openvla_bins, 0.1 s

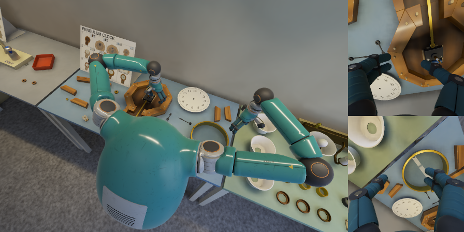R 342 55 851, -7 57 82, -85 39 -35, 80, tips 0 -49 145, 12 48 147, -12 48 147. L -109 -112 1026, -4 56 83, -75 -56 35, 60, tips 0 39 137, 12 -38 138, -12 -38 139. Base. Camera 907, 7 -56 -82

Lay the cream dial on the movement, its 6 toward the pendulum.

127 127 130 128 127 127 162 128 128 128 128 128 128 128 128 128 130 127 129 128 130 132 122 128 128 128 128 127 129 128 128 129 128 128 128
